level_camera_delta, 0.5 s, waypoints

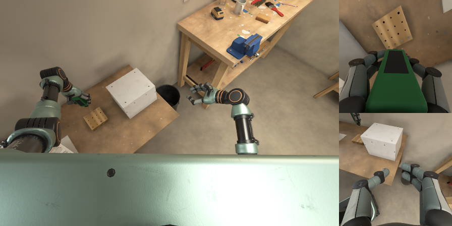R 114 619 398, -70 56 45, 50 -8 86, 26, tips 0 -22 146, 12 21 147, -12 22 147. L -512 730 410, -1 100 0, -98 -1 -20, 35, tips 0 26 145, 12 -26 146, -12 -26 146. Base. Camera 897, 0 91 42, 100 0 0

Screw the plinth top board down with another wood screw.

R500500500500500500501t500500500i500500500m500500500 L499501500501535500485t500457475i500535485m500534485 B500500500
